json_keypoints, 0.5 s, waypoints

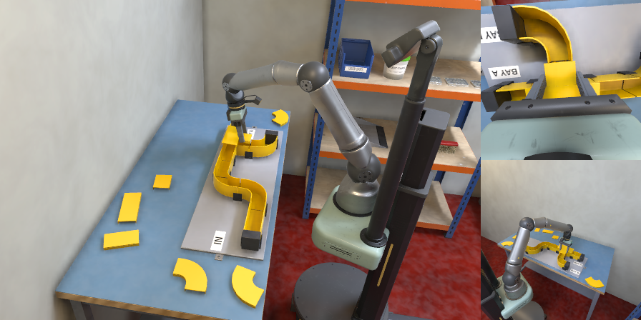R 529 -7 98, -24 -2 -97, -35 94 7, 59. Base. Camera -139 1255 980, 39 -72 -58, -87 -49 3
{"arm": {"points": [557.1, -4.3, 214.4, 542.4, -43.6, 95.2, 515.1, 30.3, 100.4]}, "base": [0.0, 0.0, 0.000]}

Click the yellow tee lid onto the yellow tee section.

{"arm": {"points": [556.6, -2.1, 202.2, 539.7, -36.5, 83.3, 516.6, 28.2, 87.9]}, "base": [-0.2, -0.1, 0.000]}
